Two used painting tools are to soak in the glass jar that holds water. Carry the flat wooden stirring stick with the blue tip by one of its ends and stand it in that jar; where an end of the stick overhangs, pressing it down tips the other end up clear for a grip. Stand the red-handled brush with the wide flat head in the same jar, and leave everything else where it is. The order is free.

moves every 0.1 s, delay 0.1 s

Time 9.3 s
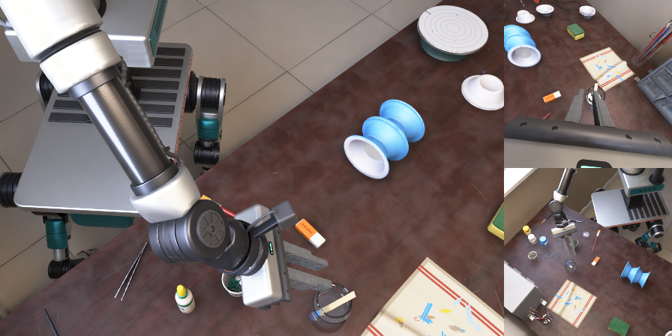C558 R527678314558581505507501400032e445562367

R467509538501520534500
R468513539503520534500
R469517540506520535500
R470520540507521535500
R472524539509521534500
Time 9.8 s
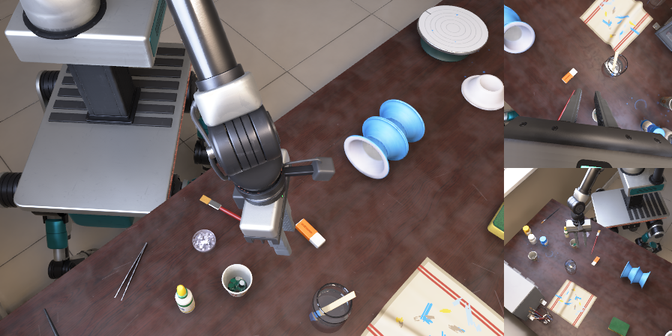C558 R513683331514599499477502403032e469558391

R474527538510520533500
R477531534511517529500
R480533530510514523500
R486530522507509515500
R491525515
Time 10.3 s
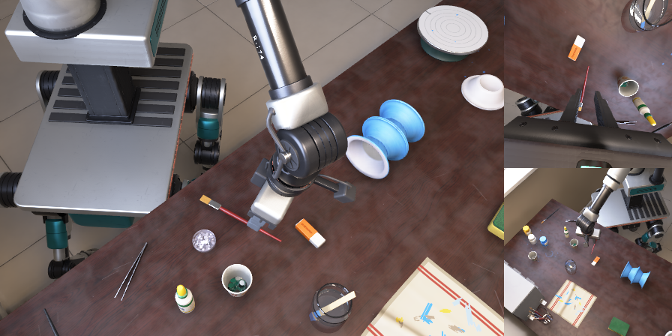C558 R503695346474595515452500412032e484577395

R496515508
hold
hold
hold
R500507500
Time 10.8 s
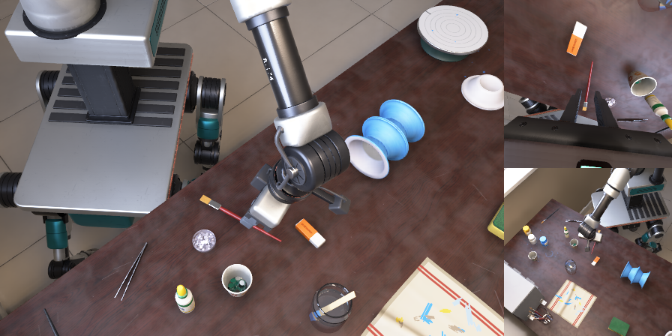C558 R501700348470594517450500413032e485579394

R500514500
R500521500
R500523500
R501521500
R500518500
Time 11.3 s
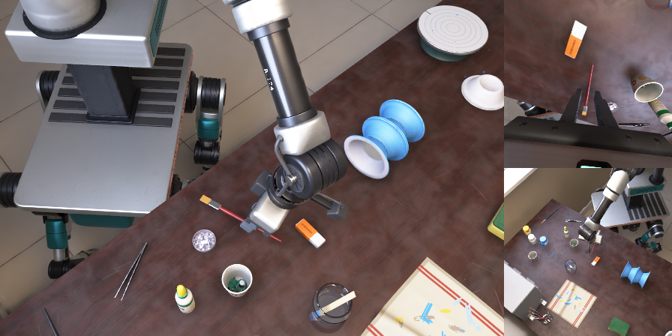C558 R501707349470594517450500413032e486585393

R500513500
R499508500
R500504500
hold
hold
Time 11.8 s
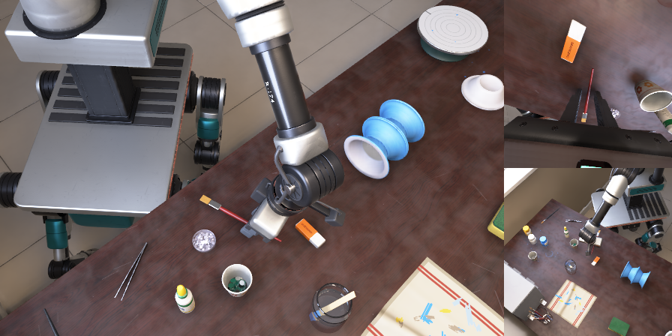C558 R501712349470594517450500413032e487587392

R500501500500501500468
hold
hold
hold
hold
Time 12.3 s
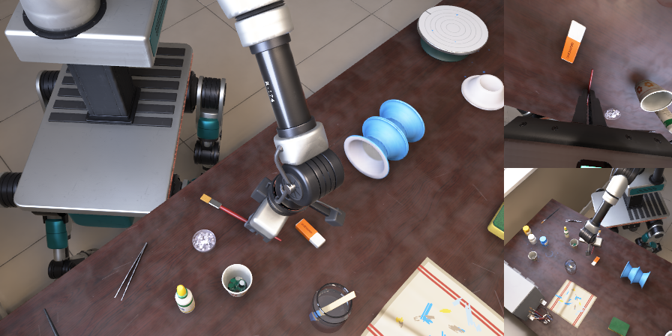C558 R501712349470594517449500414005e487587392

hold
R500492500
R501481499500500499500
R503465496498498496500
R505453493495496491500
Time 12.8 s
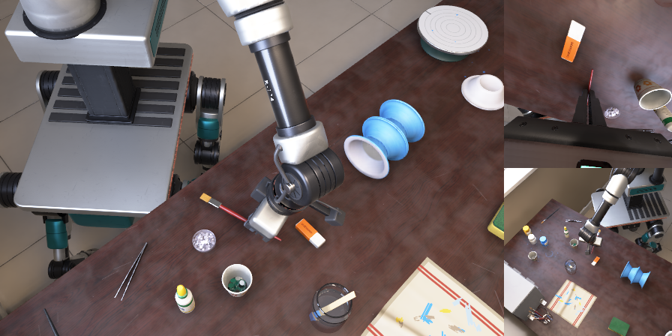C558 R502708348471594517449500414005e485582393

R511445488491492482500
R516442483487489474500
R522442478486487469500
R525443474486486466500
R529446470488486465500
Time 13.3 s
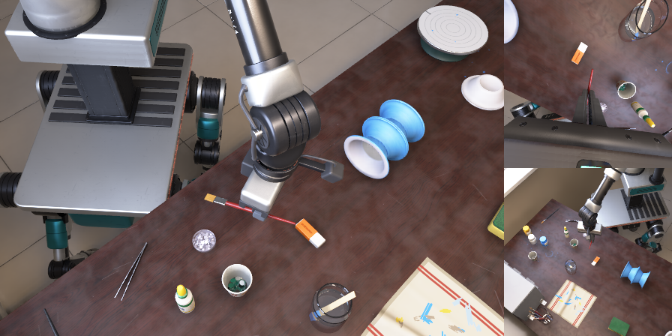C558 R508685342502600500462501407005e469553398

R532448466489486464500
R535452463491486464500e437480463
R536456460492486464500e440495454
R539462457493486463500e444512444
R540467454495487463500
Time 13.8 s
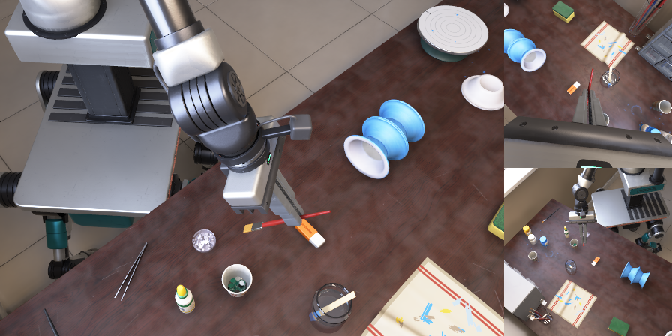C558 R522664328552585492483501401005e443545382

R540474453496488465500
R537481456498490470500
R529491463499493479500
R521497472500497488500
R513501484500499494500
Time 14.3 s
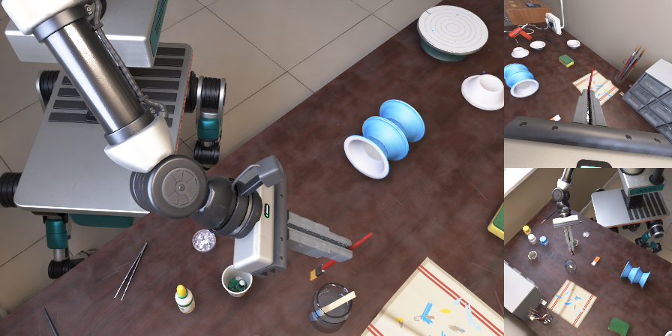C558 R537656310582557499499500400005e433562362

hold
hold
hold
hold
R500507501
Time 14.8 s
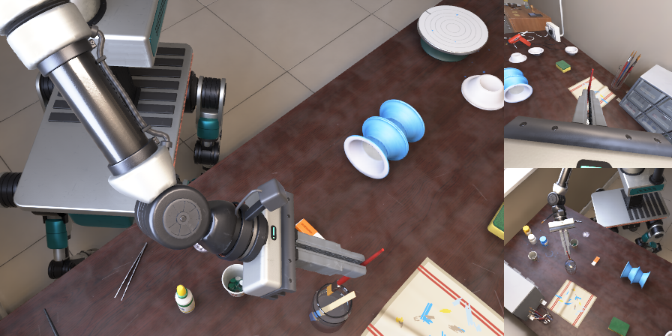C558 R539656307584554499499500400005e434564360

R500515501
R501527502
R501536503
R501542504
R501542504
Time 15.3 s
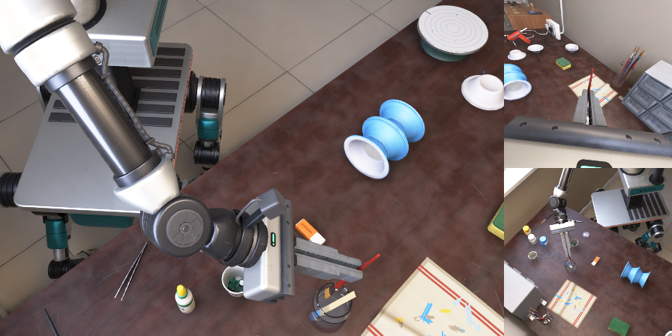C558 R539665307584554499499500400005e434571356

R501538504
R501532503
R500523502
R500516501
R500510500
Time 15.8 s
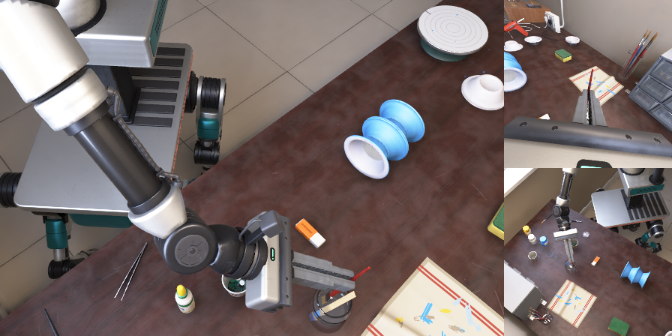C558 R539680309584554499499500400005e434580352

R500506500
hold
hold
R500501500
hold
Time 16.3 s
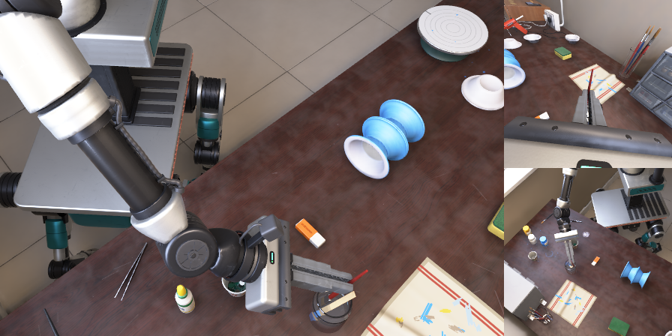C558 R540682309584554499499500400005e434581352

hold
R500500500500500500521
hold
hold
hold
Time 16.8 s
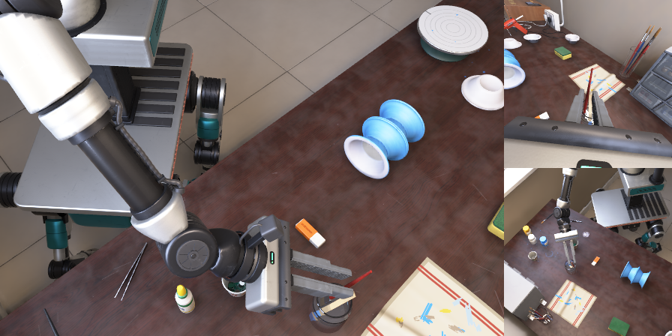C558 R540682309584554499499500400026e434581352

hold
hold
R499499500
R496494500
R492487500
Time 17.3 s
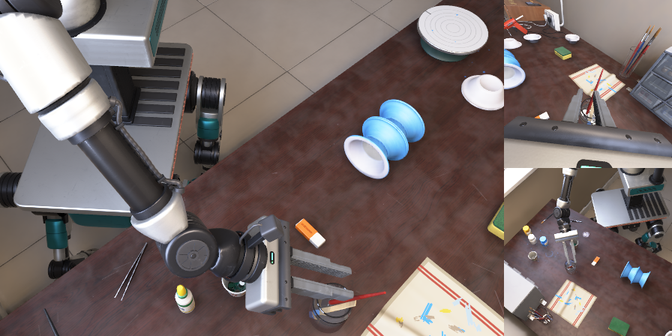C558 R539682309584554499499500400026e434580352

R487476500
R482466500500500500522
R477457501
R474452500500500500530
R475454501
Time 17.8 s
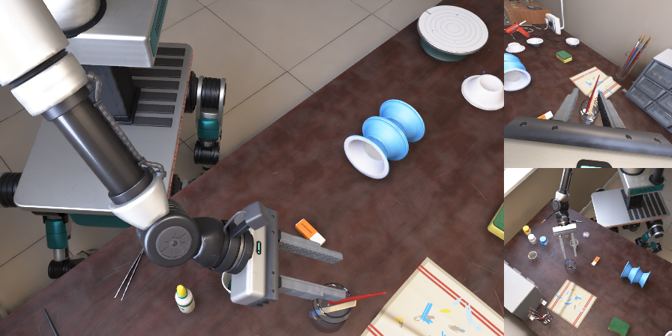C558 R532669309584554499498500400058e428568356

R477459500500499500522
R483468501
R488477501
R494487500
R497495500
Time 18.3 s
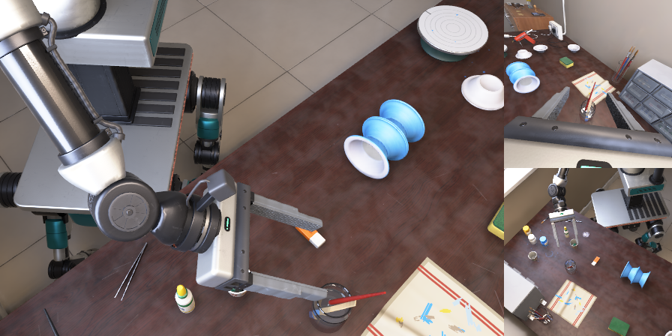C558 R524654309584554499499500400090e424557363

hold
hold
R500500500
hold
hold
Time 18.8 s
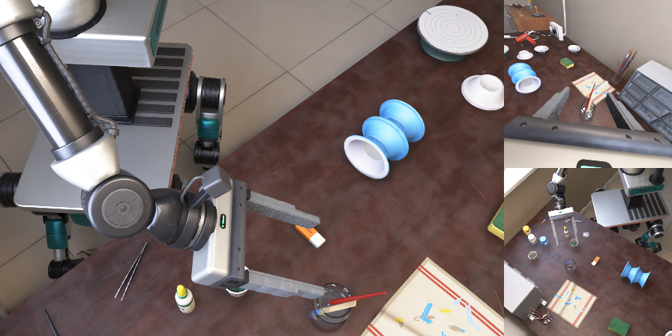C558 R524653309584554499499500400090e424557363

hold
hold
hold
hold
hold
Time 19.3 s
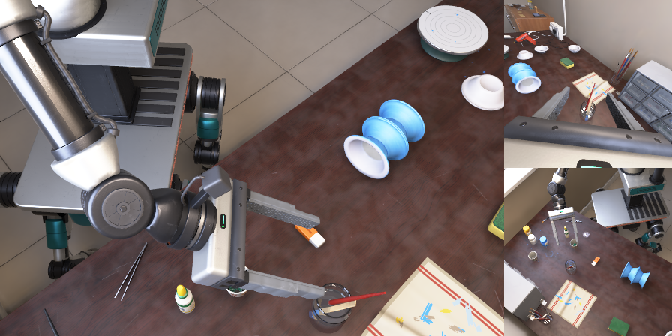C558 R524653309584554500499500400090e424557363

hold
hold
hold
hold
hold
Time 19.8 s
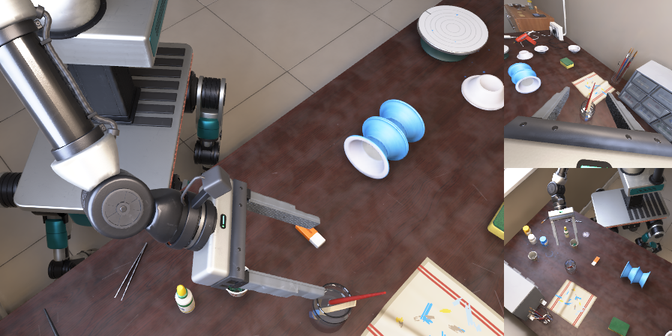C558 R524653309584554499499500400090e424557363

done
